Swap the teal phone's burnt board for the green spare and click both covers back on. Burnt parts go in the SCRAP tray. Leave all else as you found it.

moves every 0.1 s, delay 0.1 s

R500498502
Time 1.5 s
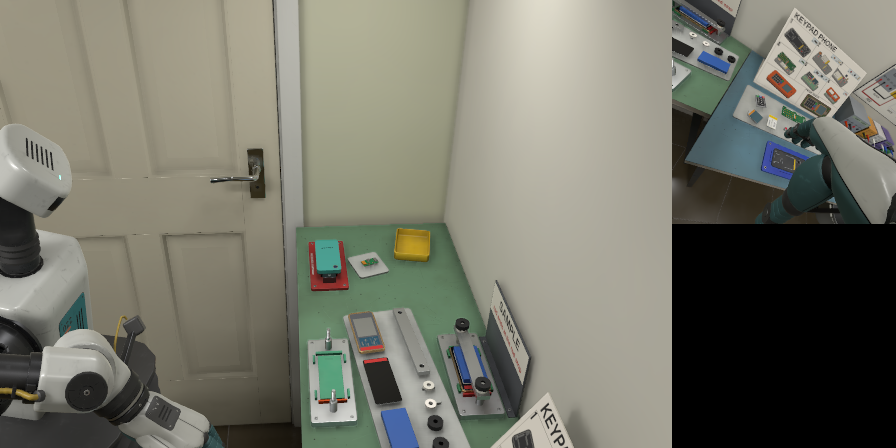C533 R452691391500600500599500485096t515488623i521606624m504606625r487607622l472604602e360613364

R499497502
R499492501e498497497
R499486501e498490498
R499480501e498481500
R499476502e498477501
R499471502500500499500e496475501
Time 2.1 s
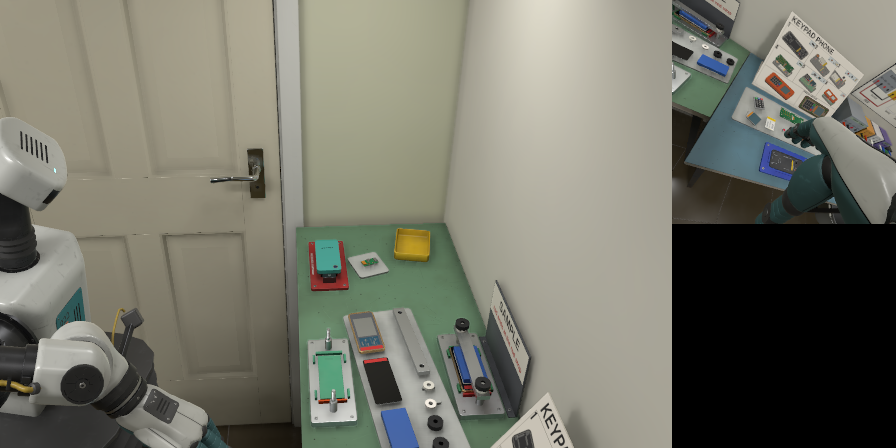C533 R451686391500600500599500485096t515488623i521606624m504606625r487607622l472604602e359607365

R500470502e497474501
R499471501e498474501
R500474501e500474501
R500475501e500475500
R500475502e500475500
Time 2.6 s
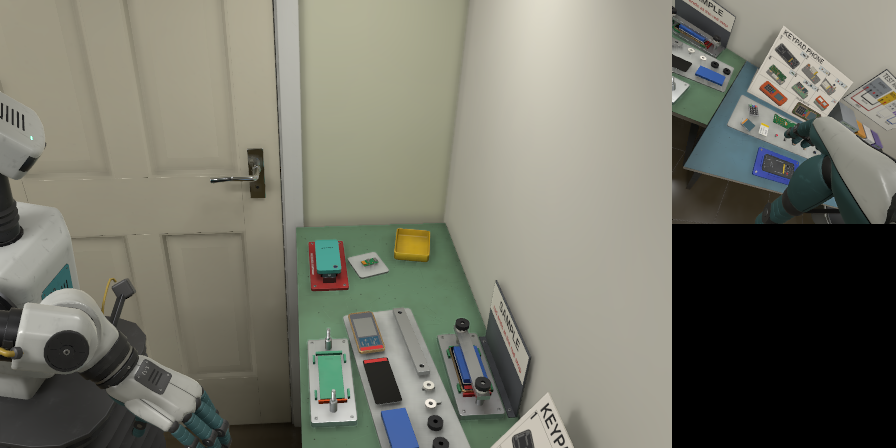C533 R451673391501600500599499485096t515488623i521606624m504606625r487607622l472604602e359593367

R500475502e500475500
R500476502e501475500
R501476501e501475500
R501475501e501476499
R501474501e500476499
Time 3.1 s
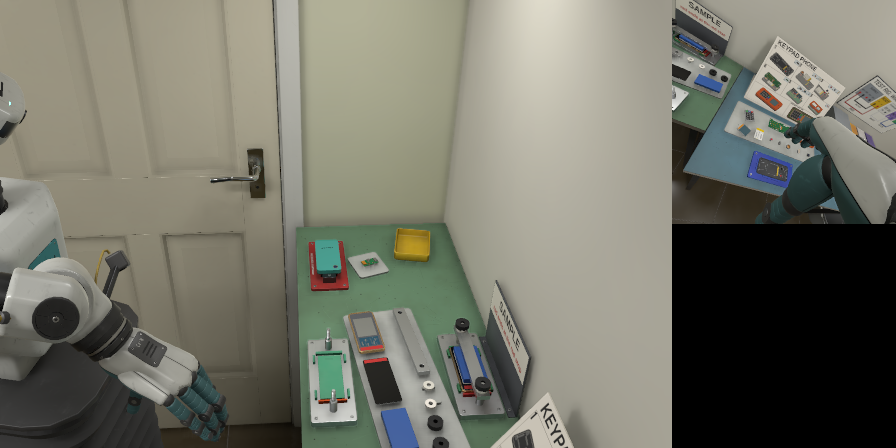C533 R451661391501600500599499485096t515488623i521606624m504606625r487607622l472604602e359581368

R500474501e500475499
R500475501e501475499
R500474501e501475499
R501475502e501475499
R501475502500500501500e501476499
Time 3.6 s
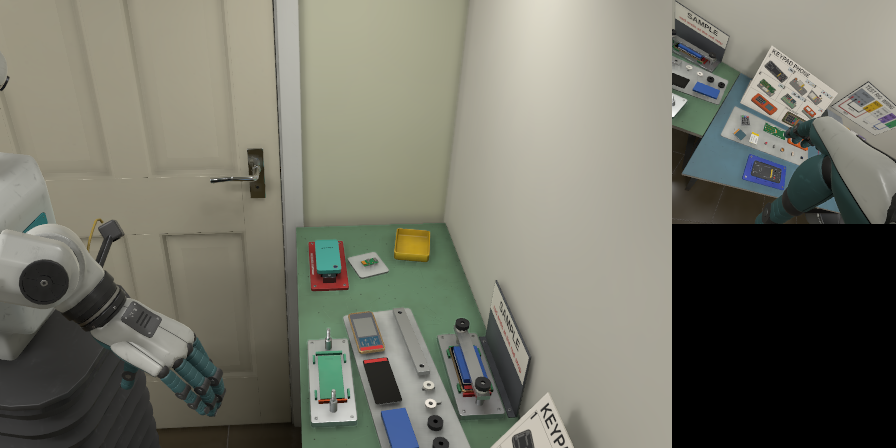C533 R451649391501600500599499485096t515488623i521606624m504606625r487607622l472604602e359568369

R501477501e501477498
R501477501e501478497
R500477501e500478497
R500479502e501478497
R500484502e503482496
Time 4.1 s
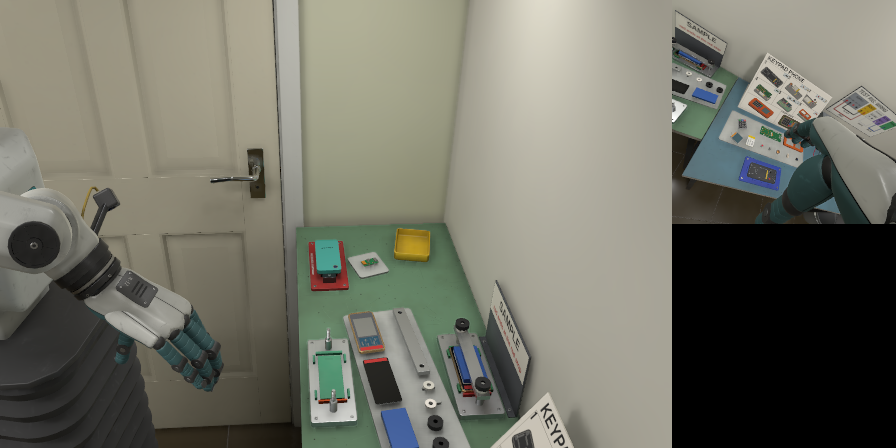C533 R451639391500600500599500484096t515488623i521606624m504606625r487607622l472604602e360556369

R501490502e502489496
hold
hold
hold
hold
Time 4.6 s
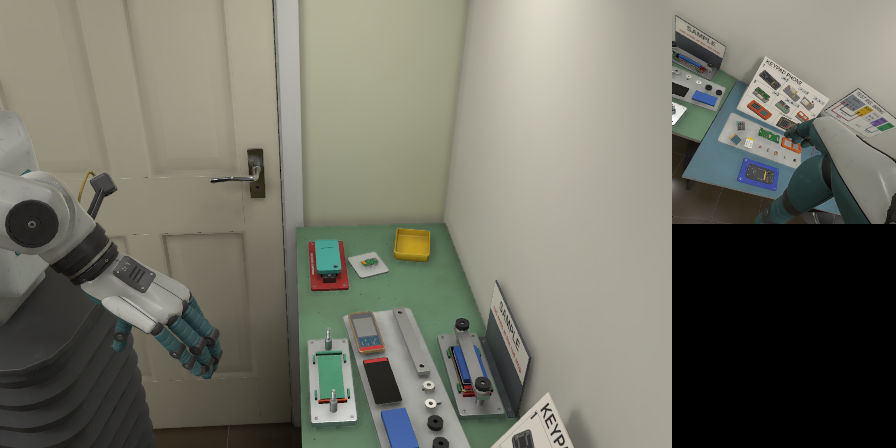C533 R452636391500600501599500485096t515488623i521606624m504606625r487607622l472604602e361552369

hold
hold
B501501503
B502502510
B503504520
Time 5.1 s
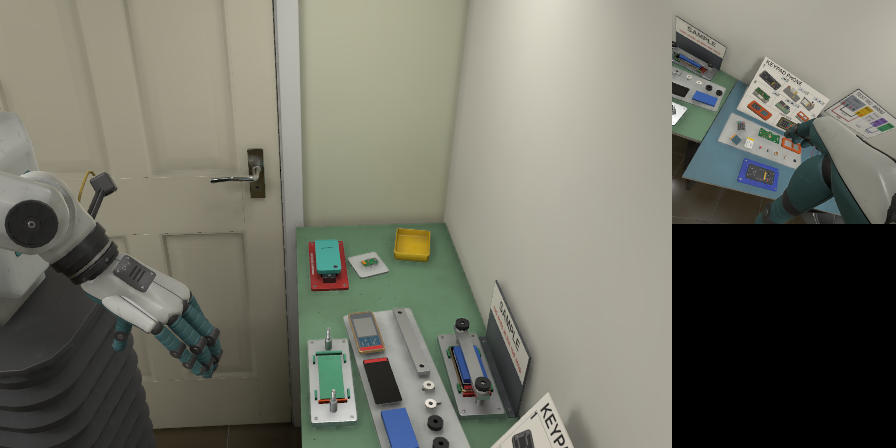C533 R452636392500600501599500486096t515488623i521606624m504606625r487607622l472604602e362553370

B504506529
B506508537
B508510545
B509512553
B509514561
